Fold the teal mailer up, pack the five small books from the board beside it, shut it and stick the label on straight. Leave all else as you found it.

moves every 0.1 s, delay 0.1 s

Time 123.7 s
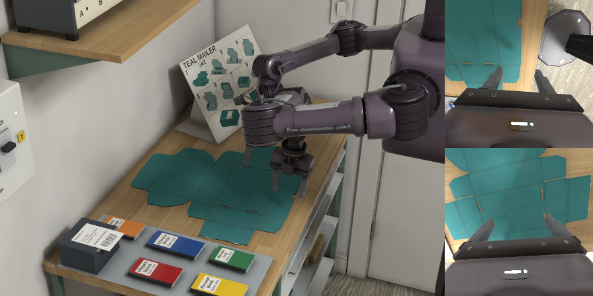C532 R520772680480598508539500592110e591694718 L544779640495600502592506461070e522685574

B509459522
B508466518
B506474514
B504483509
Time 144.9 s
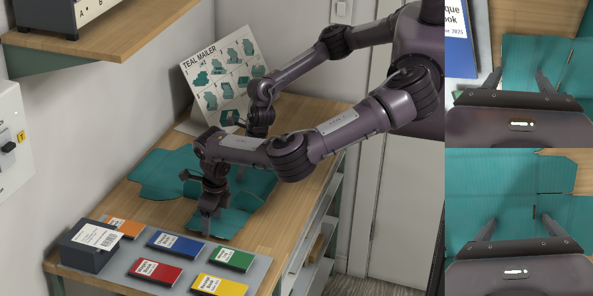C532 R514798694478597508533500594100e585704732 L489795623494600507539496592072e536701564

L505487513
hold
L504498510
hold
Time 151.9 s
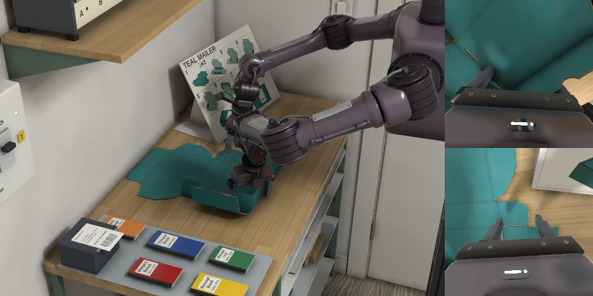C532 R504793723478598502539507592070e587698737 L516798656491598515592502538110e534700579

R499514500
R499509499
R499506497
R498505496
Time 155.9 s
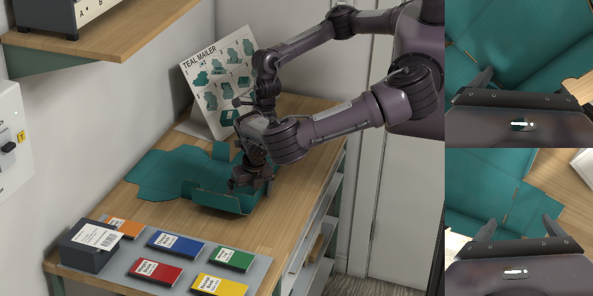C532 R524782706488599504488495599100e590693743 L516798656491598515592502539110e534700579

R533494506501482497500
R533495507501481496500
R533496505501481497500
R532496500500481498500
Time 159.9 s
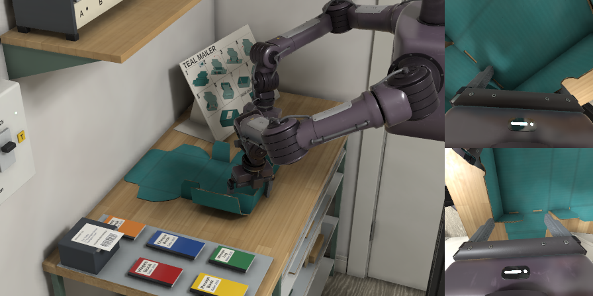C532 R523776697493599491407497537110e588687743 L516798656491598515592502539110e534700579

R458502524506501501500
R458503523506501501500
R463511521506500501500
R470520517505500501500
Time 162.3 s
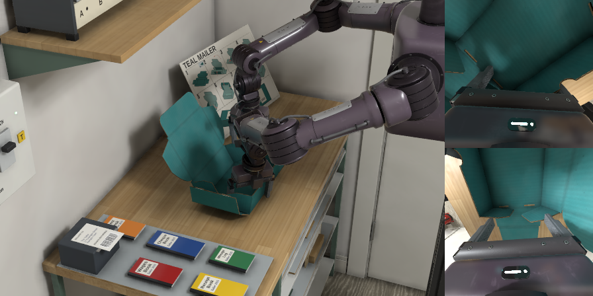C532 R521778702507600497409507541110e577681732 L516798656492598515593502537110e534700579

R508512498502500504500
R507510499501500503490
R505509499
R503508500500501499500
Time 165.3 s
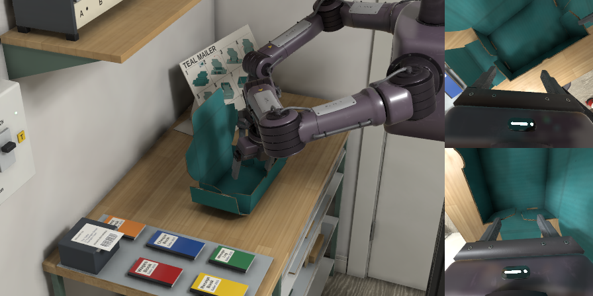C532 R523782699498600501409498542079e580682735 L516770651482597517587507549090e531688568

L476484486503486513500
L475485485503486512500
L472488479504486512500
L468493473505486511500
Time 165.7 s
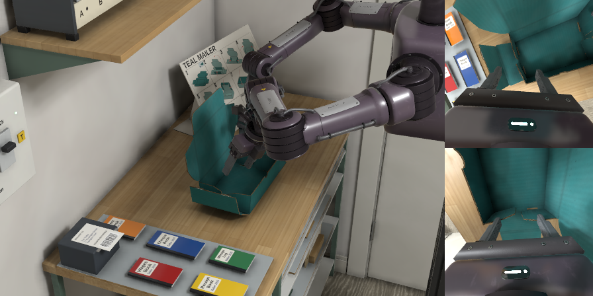C532 R523782699498600501409498542079e580682735 L505763644461591516572519567074e532686561

L465498466506487510500
L464501462506488510500e515497466
L464504460506489509500
L464505463507489509500
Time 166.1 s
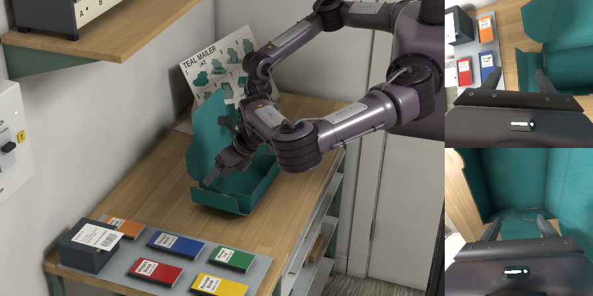C532 R523782699498600501409498542079e580682735 L489762629445582514554522581074e537685548

L470516469506491507500
L479527479504493505500
L493533497502496503500e498511507
L506532516
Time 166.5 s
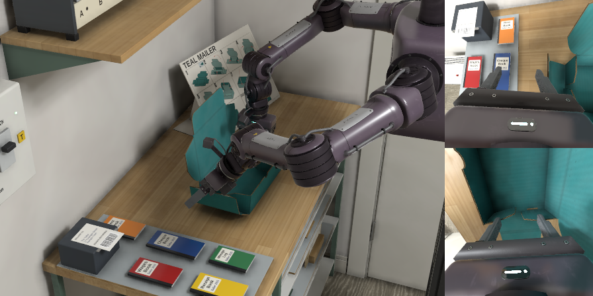C532 R523782699499600501409498542079e580682735 L478771617436576512541520589074e544687539

R503508501 L515518533
R503508501499500499490 L521503542
R503509500 L521493545
R502511500500500499479 L521492544e488511532
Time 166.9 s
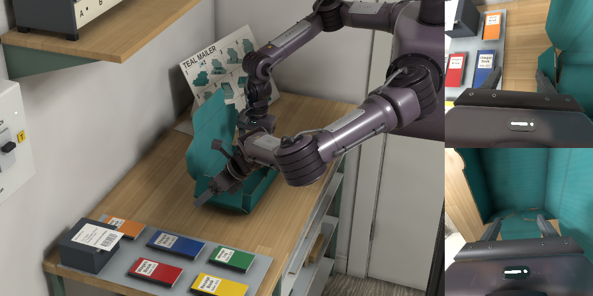C532 R523782698499600500409499542078e580682735 L484776631435575513541520589073e540693548

R502512499 L520494543
R502512500 L519498540
R501509500 L514504531
L510512521
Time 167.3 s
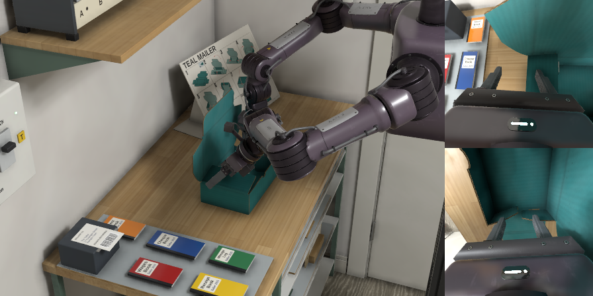C532 R523783698500600500409500542058e579683734 L492774648435575513541520589074e536698561

R500509501500500501500 L505517511
L503520505500501500491e498500509
L501521501
L499519497
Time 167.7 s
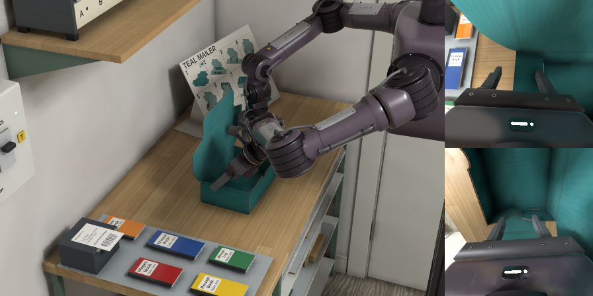C532 R523783698500600500409500542058e579683734 L494781652435575513541520589074e536701567

L499513497
hold
hold
L499501499
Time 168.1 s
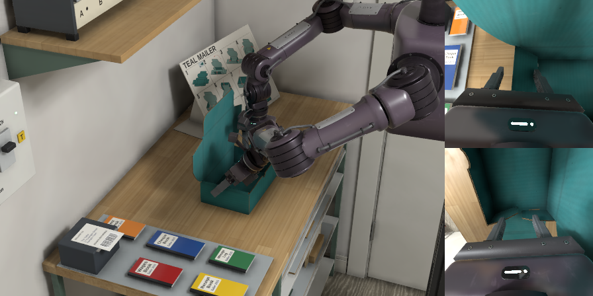C532 R523783698500600500409500542058e579683734 L494785652435575513541520589065e536702568

hold
hold
L497506496499500500485
L496511494499500500460
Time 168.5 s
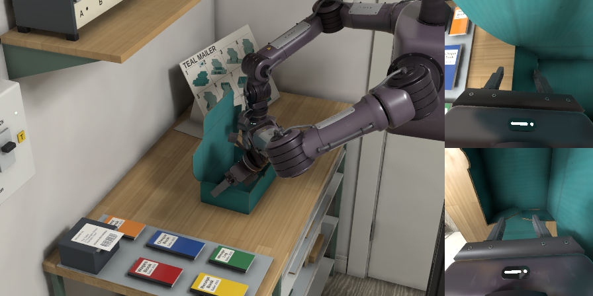C532 R523783698500600500409500542058e579683734 L494786651435575513541520589065e536702568

R500509501 L497512495500500500460
L498510498500500500460
L498508498499500500465
L497508495
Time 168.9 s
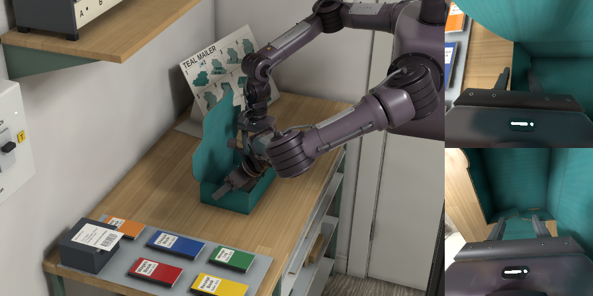C532 R523783698500600499409500542057e579683734 L493790651436575514542519589033e536702568

L498509495
L498511496498499500497
L498512496495499501500
L498513495493499502500
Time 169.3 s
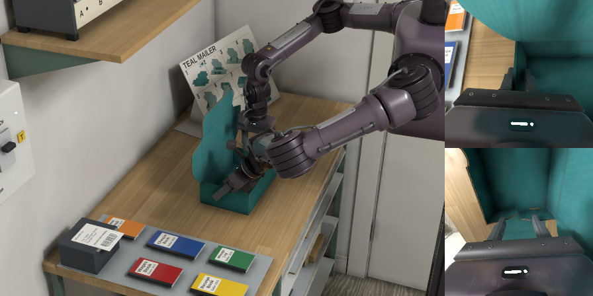C532 R523783698500600500409500542058e579683734 L493790650435575514542519589023e536702567

L498511494493499503500
L498509494495500502500
L498509494496500501500
L498509494
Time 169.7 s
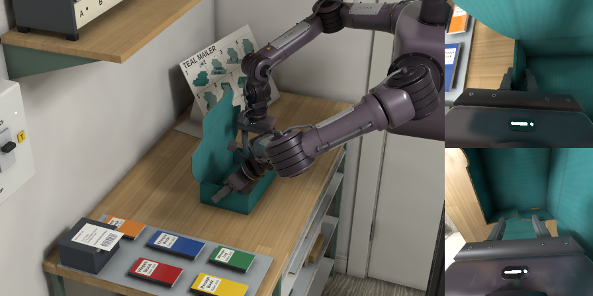C532 R523783698500600499409500542058e579683734 L492792649433574511541525588024e536703570

L499509495497499500503
L499509495
L499511495
L499514495
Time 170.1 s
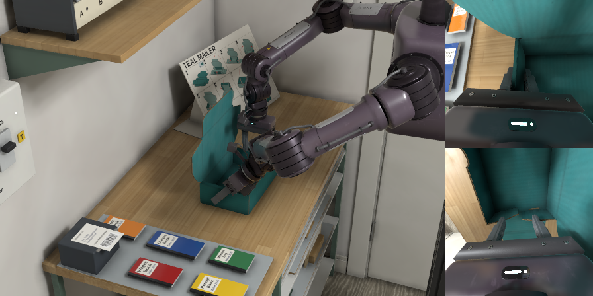C532 R523783698500600499409500542058e579683734 L492793649433574510541526588024e536703570

L499516495
L499516496e499501508
hold
hold
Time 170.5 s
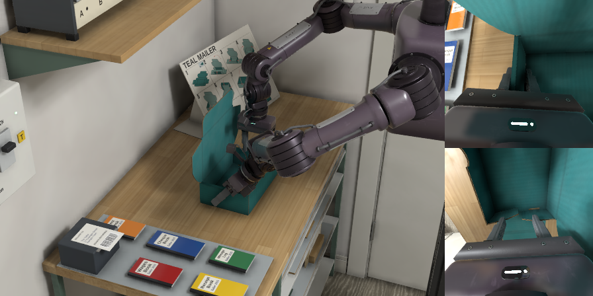C532 R523783698499600499409500542058e579683734 L492794649435575508541527587027e536704572

L499508497
L499504497501500503496
L498501498
L499499498
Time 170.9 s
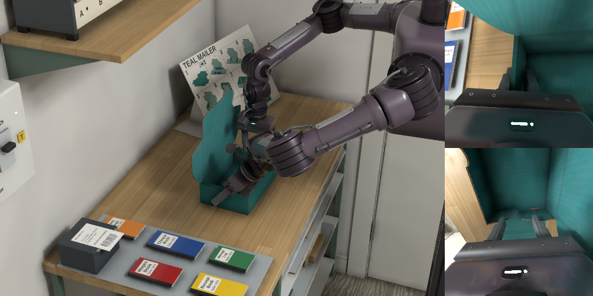C532 R523783698500600499409500542058e579683734 L492794649435576508541527587027e536704571

L499499498
L499499498
hold
L499500498
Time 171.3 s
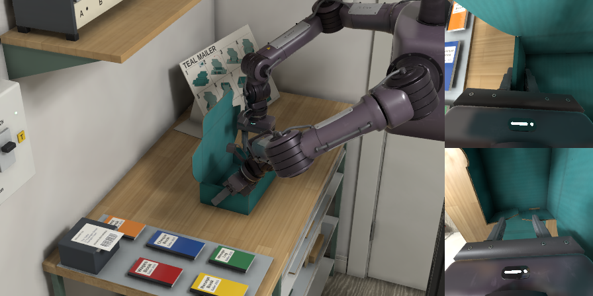C532 R523783698500600499409500542058e579683734 L492793648434575508541527587024e536704571

L499501497
L499502497
L499503497500500501503
L499505497
L499508497
L499511497
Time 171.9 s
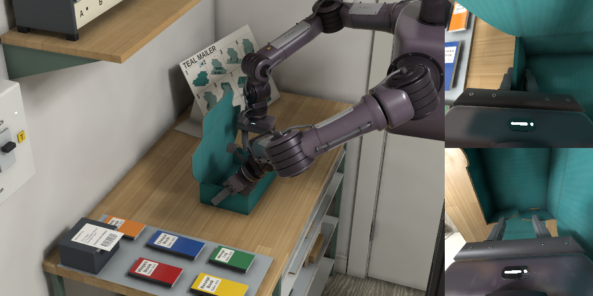C532 R523783698500600499409500542058e579683734 L492793648434574508540527588025e536704571

L499513497
L499515497
hold
L498514497500501502500
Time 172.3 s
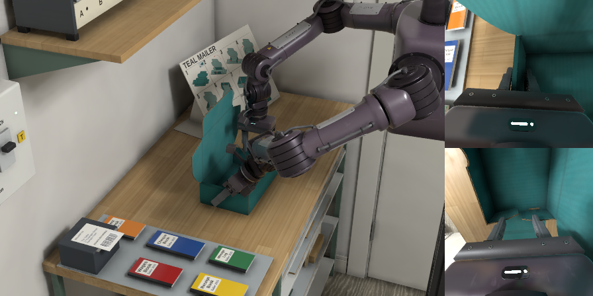C532 R523783698499600499409500542057e579683734 L492794648435575508540526588027e536704571

L498513497
hold
L498512497
L498508498
L498504499501500504489
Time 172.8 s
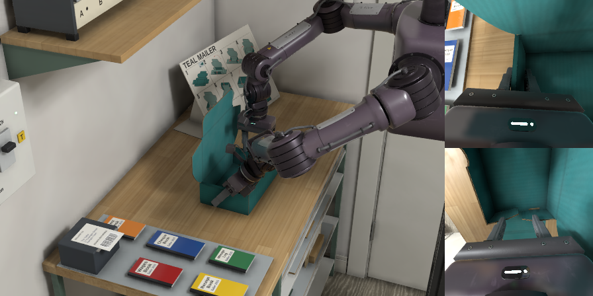C532 R523783698500600499409500542057e579683734 L492794648435576507541527587027e536704571

L498500499
L498498500
L498498500501500503500
hold
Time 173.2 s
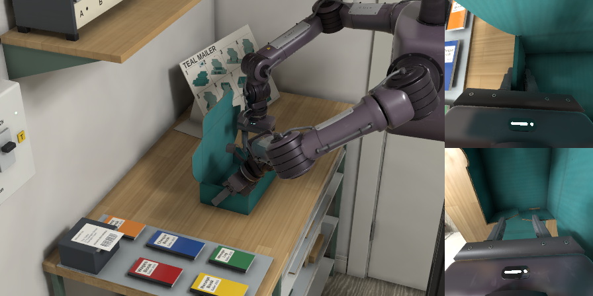C532 R523783698500600499409500542057e579683734 L492794648435576508541526587023e536704571

hold
L498499499
hold
L498500499
L498501499
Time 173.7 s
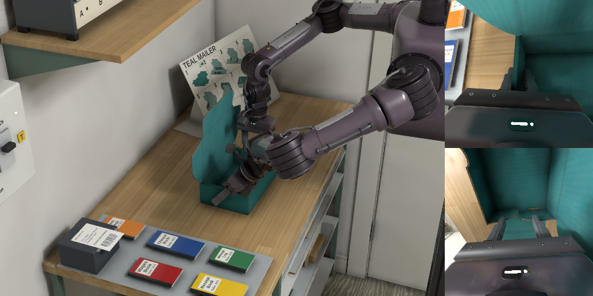C532 R523783698500600500409500542057e579683734 L492794648435576509541525588022e536704570

L498502498499500504508
L498505498
L498508498
L498511498e498500510
L498514498
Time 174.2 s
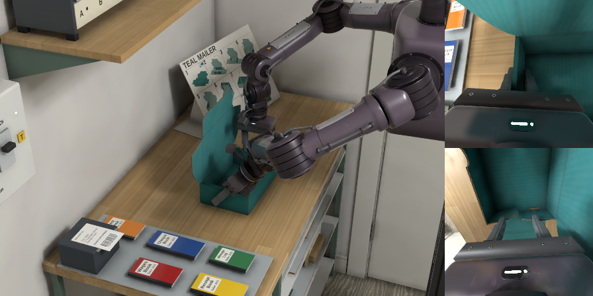C532 R523783698500600500409500542057e579683734 L492794648435575509541525588022e536704570

L498515498
hold
hold
L498514497499499503510
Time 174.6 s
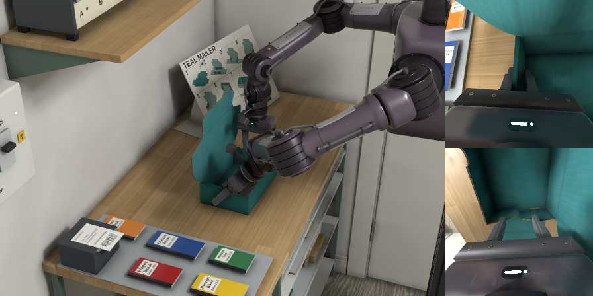C532 R523783698500600500409500542057e579683734 L492794648435575509541525588022e536703571

hold
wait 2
L498514497
L498513497499499503491
L498513498
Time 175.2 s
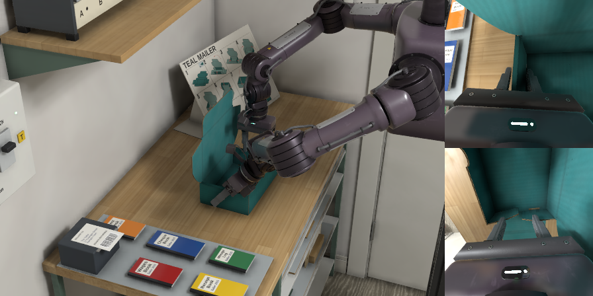C532 R523783698500600499409500542057e579683734 L492794648435575508541526587032e536704571

hold
L498513499501500503500
hold
L497512497
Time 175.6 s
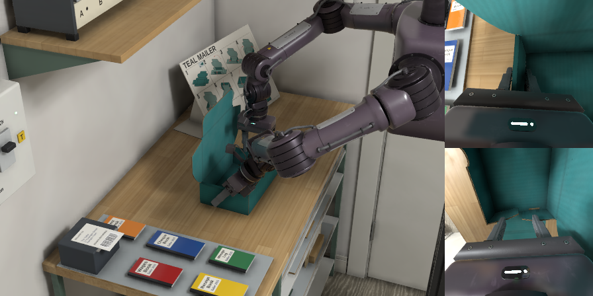C532 R523783698500600499409500542057e579683734 L492794648436576508542526587024e536704571

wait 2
L497507498
L498503499501500504490
L498500499501500504490
L498499500501500505490
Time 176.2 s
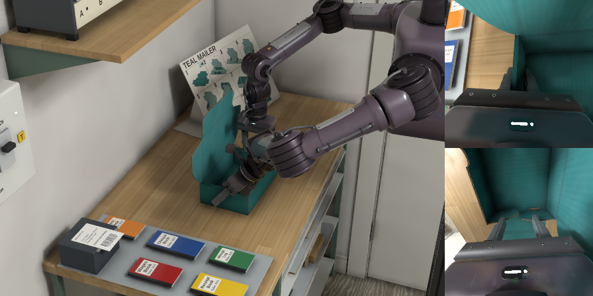C532 R523783698500600499409500542057e579683734 L492794648435576508541526587025e536704571

L497498500
L498498500501500504500
L497498499500501506490
L497498499499501506490
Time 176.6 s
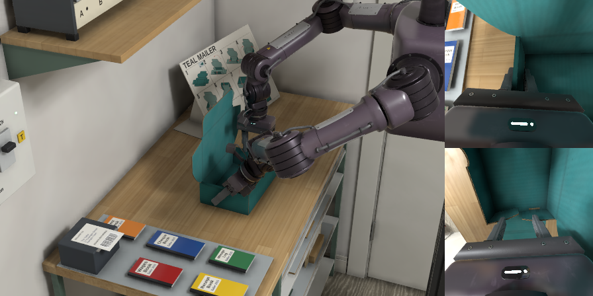C532 R523783698500600500409500542057e579683734 L492793649435575510541524588021e536703570

L497499499499500506500
hold
hold
hold
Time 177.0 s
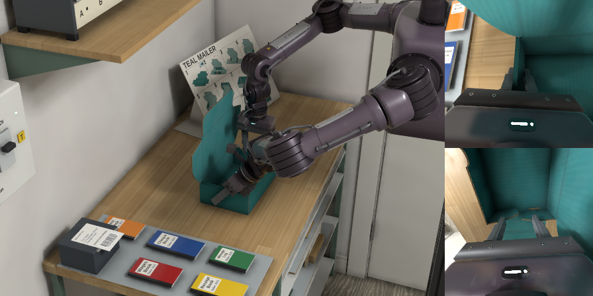C532 R523783698500600500409500542057e579683734 L492793649434574511541523588020e536703569

hold
R502508501501500501507 L498499498497500505510
R502507501 L499500498497499504504
L499501498496499503500
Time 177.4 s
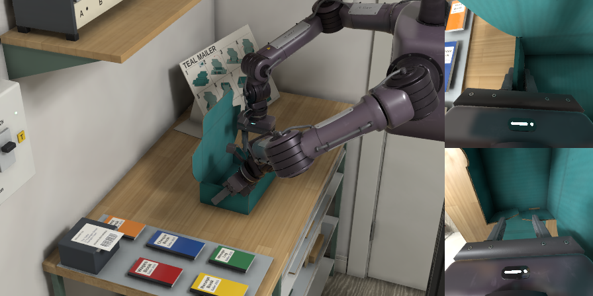C532 R523783698500600500409500542057e579683734 L492793649434574511541523588020e536703569

L499501498496499502500
hold
R502508501
hold
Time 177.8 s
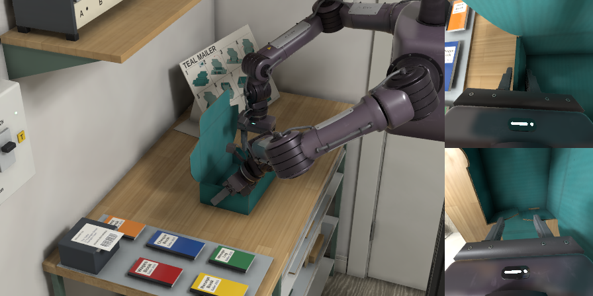C532 R523783698499600500409499542063e579683735 L492793648434575509541525588024e536703570

hold
hold
L500501499499500501488
hold
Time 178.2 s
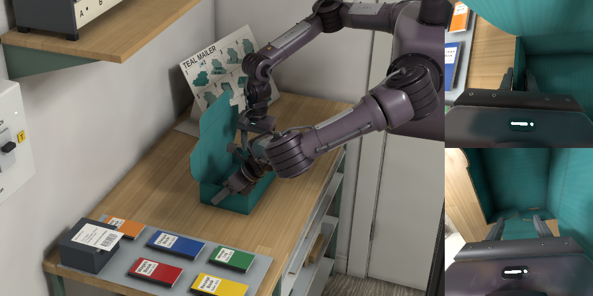C532 R523783698499600500409499542063e579683735 L492793648433574508540527588024e536704570

hold
hold
L499501498
L499501498497499502504
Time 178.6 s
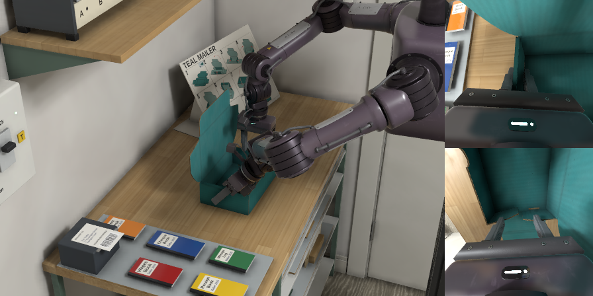C532 R523783698499600500409499542063e579683735 L492793649434575510541524588020e536703570

hold
hold
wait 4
L499502498497499502510
L499502498497499502503
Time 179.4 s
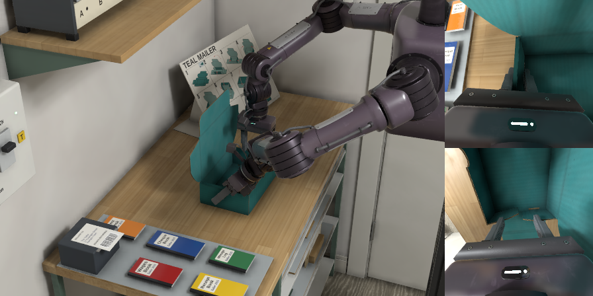C532 R523783698499600500409499542063e579683735 L492793648434575510541525588027e536703569

hold
L499503499
L499505499
L499507499
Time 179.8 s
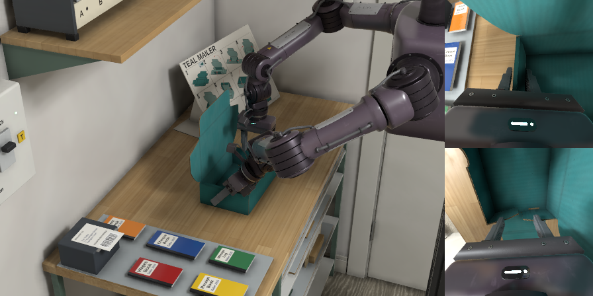C532 R523783698499600500409499542063e579683735 L492793648434574508541527587024e536704570

L499509498
L499511498
L499514498
L499516498
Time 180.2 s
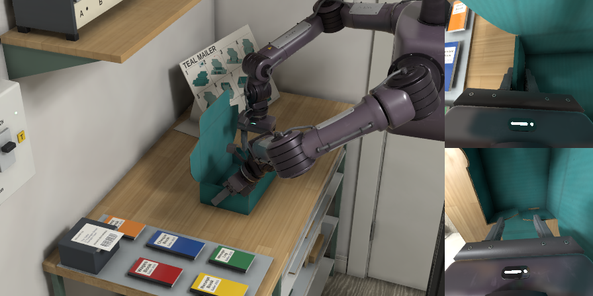C532 R523783698499600500409499542063e579683734 L492794648434575509541526587024e536704571

L498516498
Le499501509
L498515498
hold
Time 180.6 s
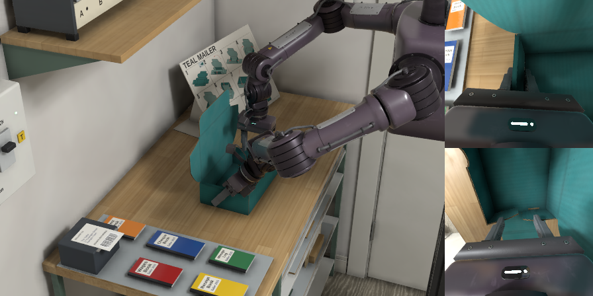C532 R523783698499600500409499542063e579683734 L492794648435576508541526587024e536704571

hold
L498514498500499503503
hold
hold
L497514498
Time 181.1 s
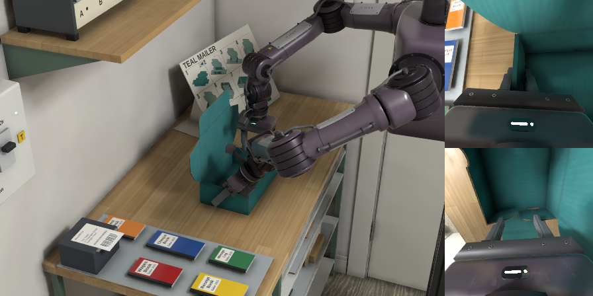C532 R523783698499600500409499542063e579683734 L492794648436576508542526587024e536704571

L497514497
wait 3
L497509498
R502508501500500499505 L498504499
R503506500 L498500500
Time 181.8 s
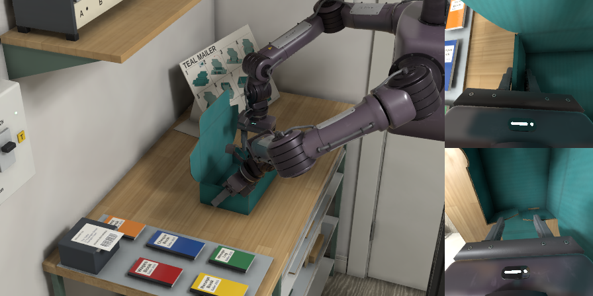C532 R523783698499600500409499542063e579683734 L492794648436576508541526587027e536704571

R504503500 L498498501
R504501499 L498498501
R504500499
R503500499 L501499500
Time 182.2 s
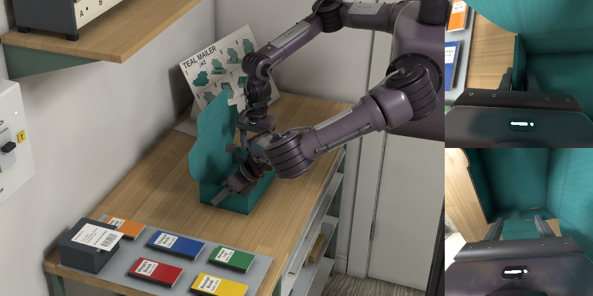C532 R523782698499600500409499542069e580682735 L491793648435575507541527587027e536704571

R503500499
hold
hold
hold
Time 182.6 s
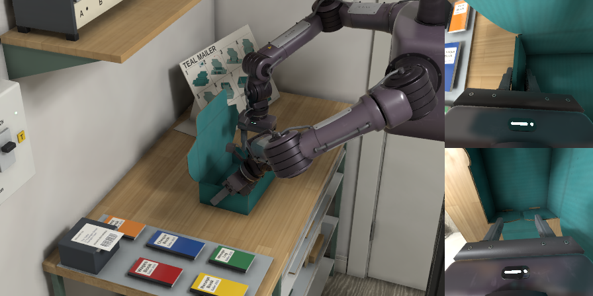C532 R523782698499600500409499542069e580682735 L491793648434575507540527587027e536704571

hold
L501500500500500501482
hold
hold
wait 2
